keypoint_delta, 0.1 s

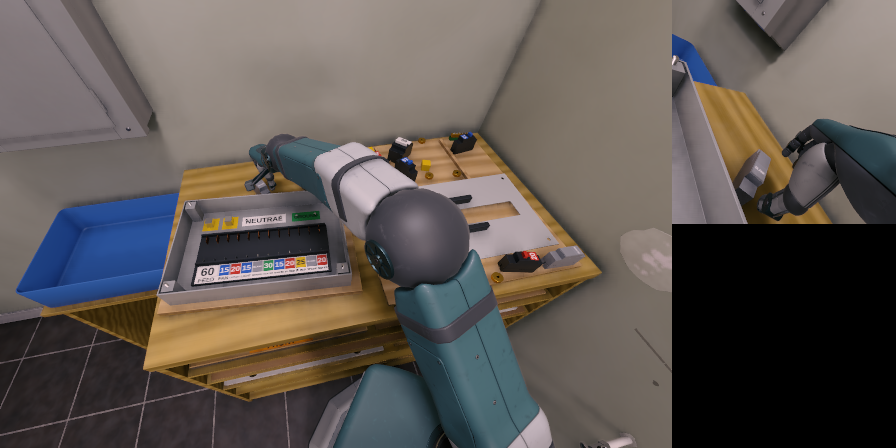R -197 515 564, -10 97 21, -55 -24 80, 41, tips 15 8 125, 15 85 126, 6 44 74. Base. Head 29 53. Camera 597, 0 79 61, 100 0 0

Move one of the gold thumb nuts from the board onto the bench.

R559482527477496502504502490t500510500i500490500m500500500 B500500500
